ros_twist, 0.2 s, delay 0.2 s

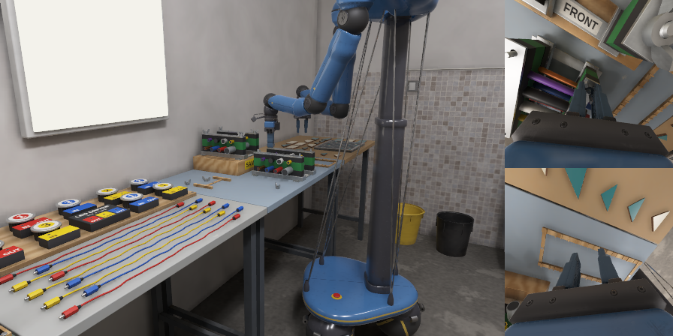R 286 -460 161, 0 0 -100, -98 -17 0, 34. L 431 -149 128, 0 0 -100, -6 -100 0, 16. Base. Camera 197 1708 456, 17 -96 -23, -98 -17 -1

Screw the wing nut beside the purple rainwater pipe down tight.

right_twist: {linear: {x: 0.000, y: 0.000, z: 0.000}, angular: {x: 0.00, y: 0.00, z: 0.00}}
right_gripper: {position: 0.034}
left_twist: {linear: {x: 0.000, y: 0.000, z: 0.000}, angular: {x: 0.00, y: 0.00, z: 0.00}}
left_gripper: {position: 0.030}
cmd_vel: {linear: {x: 0.000, y: 0.000}, angular: {z: 0.00}}
